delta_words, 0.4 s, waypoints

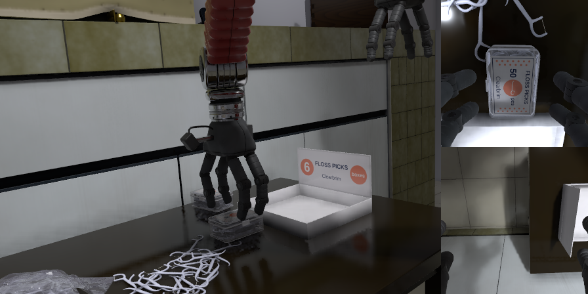R 371 -35 820, 0 100 0, -81 0 -58, 126, tips 18 -74 147, 18 74 147, -18 74 147, -18 -74 147. L 6 206 667, 0 100 0, -57 0 82, 74, tips 18 45 147, 18 -45 146, -18 -45 147, -18 45 147. Camera 260, -1 15 99, 100 8 0

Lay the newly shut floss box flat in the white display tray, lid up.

R right 0 L right 1 down 30 near 2 open 1t500501500i500500500m500500500r500500500
